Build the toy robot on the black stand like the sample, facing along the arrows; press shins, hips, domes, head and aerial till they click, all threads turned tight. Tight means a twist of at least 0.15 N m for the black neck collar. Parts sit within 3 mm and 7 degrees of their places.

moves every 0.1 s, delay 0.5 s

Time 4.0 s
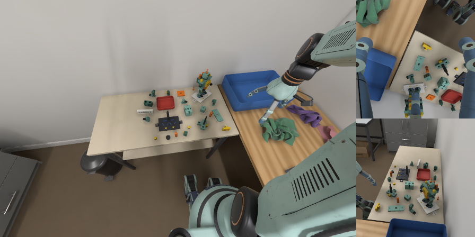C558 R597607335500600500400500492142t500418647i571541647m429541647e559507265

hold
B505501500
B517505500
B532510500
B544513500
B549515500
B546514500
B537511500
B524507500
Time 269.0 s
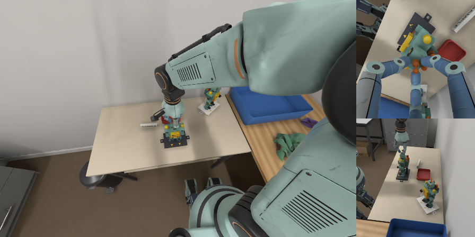C558 R494618322500600500476500597018t500484647i515509647m485509646e541508266

R500500500i495497500m504497500
Rt500504498i497498498m502498498
Rt500508497i493497495m506497496
Ri493497495m507497495
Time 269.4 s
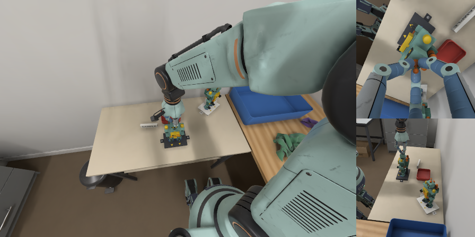C558 R494618322500600500476500597005t500491648i510506647m491506647e541508266

hold
Ri493495496m507496496
Rt500507497i492495495m508495495
Rt500508496i491494494m509495494
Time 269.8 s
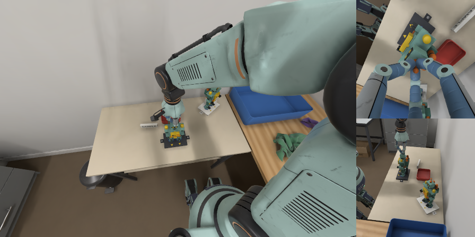C558 R494618322500600500476500597002t500492647i508504647m491504647e541508265

R500501500t500509496i489494494m510494494
R500503500t500509495i488493493m512494493
R500505500t500510495i487493492m513493492
R500507500t500510494i486492491m514492491
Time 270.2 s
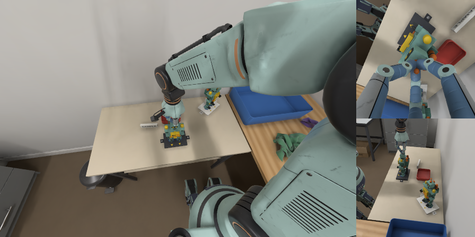C558 R494618322500600500476500597000t500494646i507504646m492504646e541508265

R500508500t500511494i485491490m515492491
R500509500
R500510500
hold
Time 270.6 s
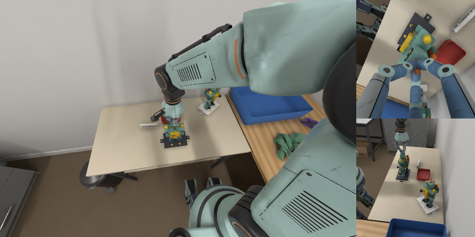C558 R494619322500600500476500597000t500495646i507505646m492505646e541508266

R500508500i487492491m513492491
R501506500t500506497i492495495m508495495
R501504500
R500501500t500504498i494496497m506496497
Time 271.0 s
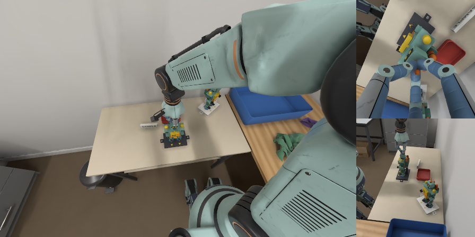C558 R494619322500600501476499597000t500495646i507505646m492505646e541508266

R500500500
hold
hold
Rt500503499i497498498m503498498
Rt500499500i499500500m500500499
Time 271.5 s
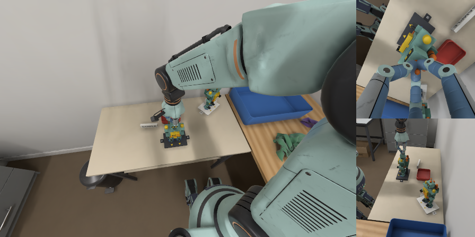C558 R494619322500600500476500597000t500495646i507505646m492505646e541508266

Rt500498500i502501500m498501500
Rt500496500i504502500m496502500
Rt500489500i509505500m492504500
Rt500487500i509505500
Rt500491500i505502500m496502500
Rt500497500i501500500
Rt500501501m500500501
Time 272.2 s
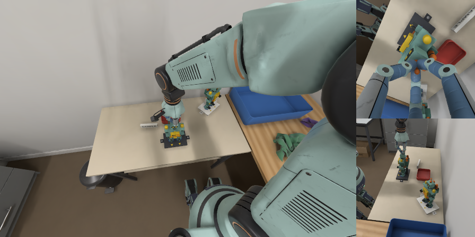C558 R494619322500600500476500597004t500493646i509506646m490506646e541508266

hold
hold
hold
hold
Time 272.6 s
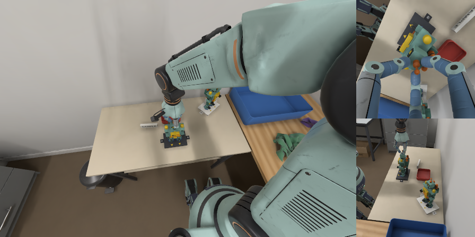C558 R494619322500600500476500597021t500481646i516509646m484509646e541508266

Rt500506500i496498501m505497500
hold
Rt500506500i496497500m505497500
Rt500506499i495497499m505497499
Rt500506500i495497500m505497500
Rt500505500i495497500m505497500
Rt500501499i498499499m503499499
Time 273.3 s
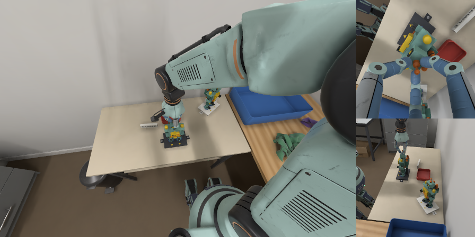C558 R494619322500600500476500597014t500487647i513508647m487507647e541508266

Rt500504496i494497495m506496495
Rt500505496i493496494m508496494
Rt500506497i493496496
Rt500505499m507497497
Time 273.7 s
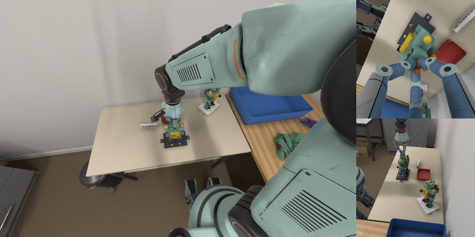C558 R494619322500600500476500597005t500492648i510506648m491505648e541508266

Rm506497497
hold
Rt500504498
hold
R500501500501500500500
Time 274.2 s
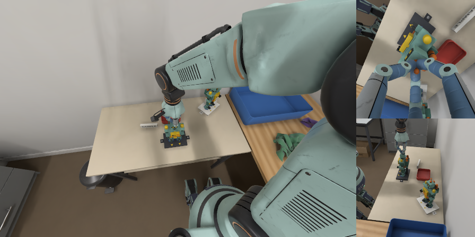C558 R494619322500600500476500597000t500494646i508505646m492504646e541508266

R501501499503500501500
R501501498503500501500
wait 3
Rt500502499i497498498m503498498
Rt500501500i499500500m501500500
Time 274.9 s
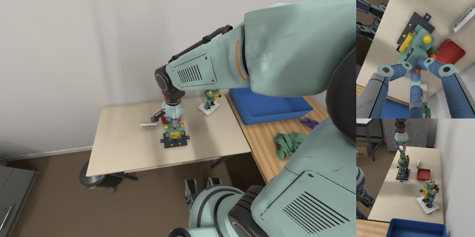C558 R495619321499600503476497597000t500494646i508505646m492504646e542507264

Rt500498500i502501500m498501500
Rt500496500i504502500m496502500
Rt500488500i509505500m491505500
Rt500486500i510505500m491505500
Rt500491500i505503500m495503500
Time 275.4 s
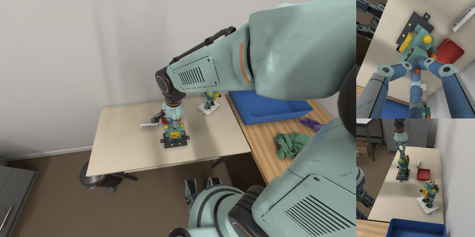C558 R495619321499600503476497597002t500493646i508505646m492505646e542507264

Rt500498500
Ri499500501
hold
hold
hold
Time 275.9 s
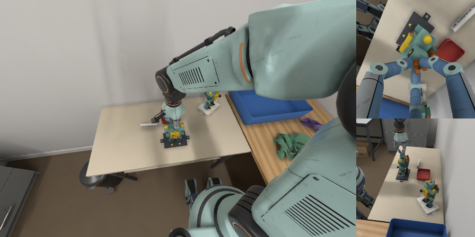C558 R495619321499600503476497597024t500480646i517510646m483510646e542507264

R500491500t500493501i506503500m494503501
R501482498t500481501i516509500m484509501
R506473491t500482500m485509500
R511468483499500500500
R518474472
R522486465498500499500m498501500
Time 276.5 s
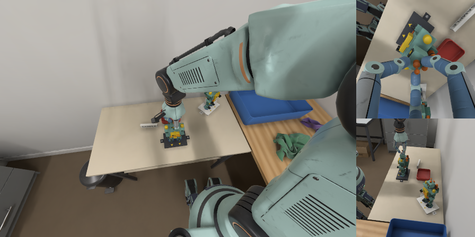C558 R495619321499600503476497597023t500481646i517510647m483510646e543507263

R523494463
R520498467
R516499474498500499500
R510500484
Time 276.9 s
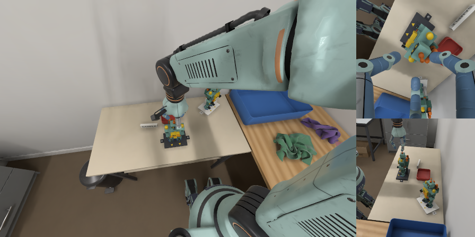C558 R498607316499600503476497597058t500462647i532518647m469518646e551504253

R505500493
hold
hold
hold
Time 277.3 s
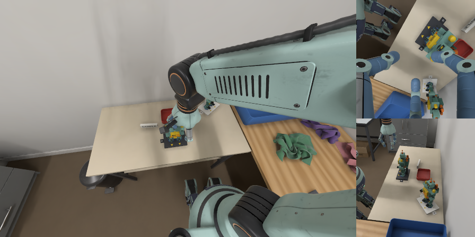C558 R508604301500600502476498597060t500462646i532519647m467519646e561503241

hold
hold
hold
hold
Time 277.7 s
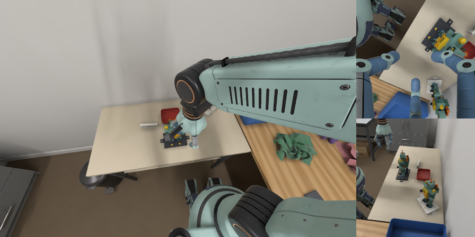C558 R510604298500600500476500597060t500462646i532519647m467519646e562503239

hold
hold
hold
hold
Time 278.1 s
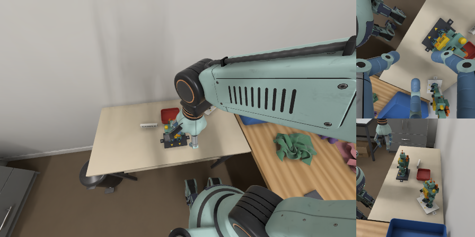C558 R510604298500600500476500597060t500462646i532519647m467519646e562503239

hold
hold
hold
hold
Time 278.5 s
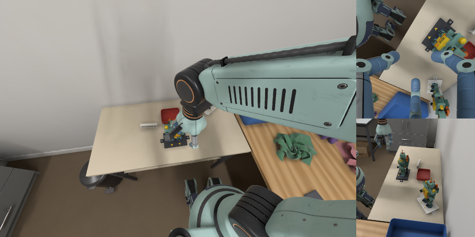C558 R510604298500600500476500597060t500462646i532519647m467519646e562503239

done
